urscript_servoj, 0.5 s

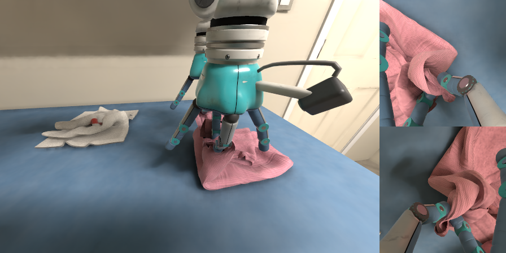R joints 93 23 -86 74 98 -79 -114, 485 -18 118, -3 1 -100, -100 -3 3, 0, tips 0 3 120, 76 0 122, 0 16 121, -83 0 119. L joints 93 18 -83 103 -92 80 -75, 332 -35 115, 3 0 -100, -100 -4 -3, 0, tips 0 1 123, 76 0 122, 0 -13 122, -80 0 120. Torso joints 438. Base. Head 3 32. Camera 166 4 253, 85 4 -52, 5 -100 0
servoj([1.6215, 0.3965, -1.4925, 1.2892, 1.7118, -1.3810, -1.9867]) # right
rq_move(255) # right
set_thumb([0.000, 0.003, 0.120]) # right
set_index([0.076, 0.000, 0.122]) # right
set_middle([0.000, 0.016, 0.121]) # right
set_ring([-0.083, 0.000, 0.119]) # right
servoj([1.6270, 0.3216, -1.4488, 1.7956, -1.6047, 1.3935, -1.3105]) # left
rq_move(255) # left
set_thumb([0.000, 0.001, 0.123]) # left
set_index([0.076, 0.000, 0.122]) # left
set_middle([0.000, -0.013, 0.122]) # left
set_ring([-0.080, 0.000, 0.120]) # left
set_torso([0.438])
set_base([0.000, 0.000, 0.0000])
set_head([0.0497, 0.5513])

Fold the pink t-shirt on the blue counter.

servoj([1.6108, 0.4189, -1.4906, 1.2953, 1.7079, -1.3827, -2.0305]) # right
set_thumb([0.000, 0.023, 0.102]) # right
set_index([0.075, 0.000, 0.122]) # right
set_middle([0.000, -0.017, 0.097]) # right
set_ring([-0.086, 0.000, 0.117]) # right
servoj([1.6301, 0.2866, -1.4440, 1.7409, -1.6020, 1.3901, -1.3037]) # left
rq_move(254) # left
set_thumb([0.000, -0.025, 0.101]) # left
set_index([0.075, 0.000, 0.122]) # left
set_middle([0.000, 0.022, 0.094]) # left
set_ring([-0.084, 0.000, 0.117]) # left
set_base([-0.002, 0.000, -0.0027])
set_head([0.0476, 0.5514])
